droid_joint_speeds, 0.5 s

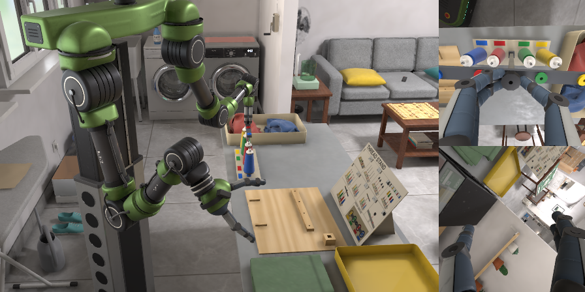R joints 6 5 138 4 -106 -76, 540 -168 1293, 62 61 -50, -20 73 65, 126, tips 0 -75 146, 12 74 147, -12 74 147. L joints 90 27 77 -18 -67 -152, 54 831 1068, 0 0 -100, -43 90 0, 23, tips 0 20 145, 12 -20 146, -12 -20 147. Torso joints 825. Base. Camera 904 -1007 1932, -43 78 -45, 88 48 0

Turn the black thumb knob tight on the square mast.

[0.00, 0.00, 0.00, 0.00, 0.00, 0.00, 0.00, 0.000, 0.000, 0.000, 0.000, 0.000, 0.000, 0.000, 0.000, 0.000, -0.12, 0.25, -0.41, -0.69, -0.67, 1.53, 0.76, 0.000, 0.012, 0.002, 0.000, -0.014, 0.002, 0.000, -0.013, 0.002, 0.000, 0.000, 0.000, 0.000]
